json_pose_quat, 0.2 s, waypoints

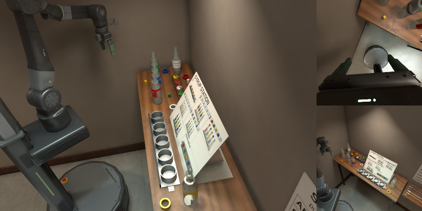R 493 114 268, 0 0 -100, 0 -100 0, 110. Base. Camera 3 -1110 892, 41 64 -65, 78 -61 -11
{"arm": {"position": [0.493, 0.114, 0.268], "rotation": [0.001, 1.000, 0.000, 0.000], "gripper": 0.110}, "base": [0.000, 0.000, 0.000]}

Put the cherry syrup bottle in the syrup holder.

{"arm": {"position": [0.493, 0.113, 0.268], "rotation": [0.000, 1.000, 0.000, 0.000]}, "base": [0.014, -0.005, -0.060]}
